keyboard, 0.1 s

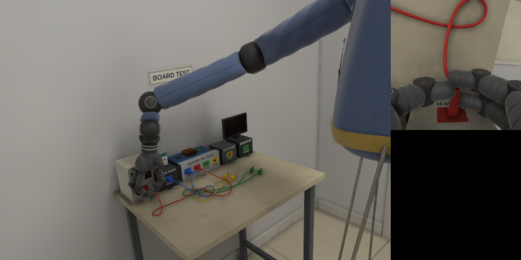R -238 550 1015, -16 99 -7, -75 -16 -64, 0, tips 0 -11 156, 15 0 157, -15 12 160. Base. Camera 585, -3 29 96, 100 10 0

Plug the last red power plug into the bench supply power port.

> a1 w2
